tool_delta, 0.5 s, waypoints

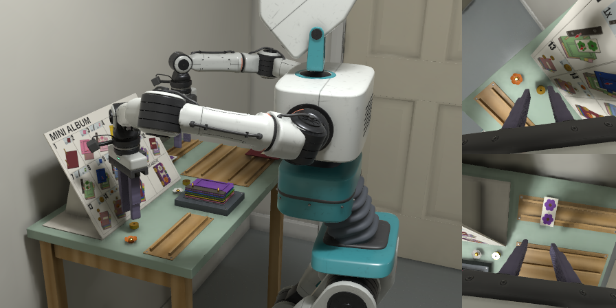R -156 650 1796, 0 100 0, 40 0 92, 52. L -256 684 1357, 0 100 0, -59 0 81, 41. Base. Camera 728, 0 36 93, 100 0 0

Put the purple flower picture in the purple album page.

R579518531499501500500 L500500500 B500500500
